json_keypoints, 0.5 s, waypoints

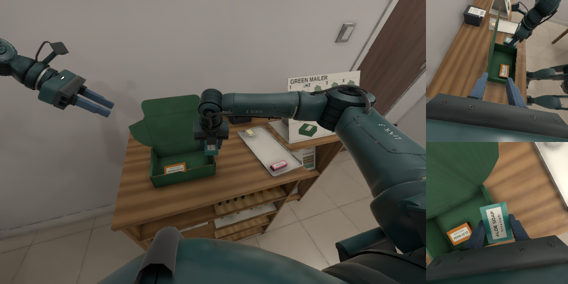R 509 -121 110, 25 -6 -97, -22 -98 0, 49. L 571 178 279, 1 -72 -70, -100 -1 0, 39. Base. Head -15 42. Camera 110 -22 501, 72 -19 -67, -26 -97 0
{"right": {"points": [478.4, -114.2, 226.4, 516.3, -87.2, 110.4, 501.0, -154.9, 110.5]}, "left": {"points": [570.3, 264.4, 362.8, 541.5, 178.1, 279.0, 600.8, 178.7, 279.0]}, "base": [0.0, 0.0, 0.000], "head": [-0.261, 0.734]}

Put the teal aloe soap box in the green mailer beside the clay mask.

{"right": {"points": [480.2, -65.5, 203.9, 511.5, -33.3, 88.1, 511.5, -96.8, 87.9]}, "left": {"points": [570.1, 264.5, 362.6, 541.3, 178.2, 278.9, 600.6, 178.8, 278.9]}, "base": [-0.2, -0.1, 0.000]}
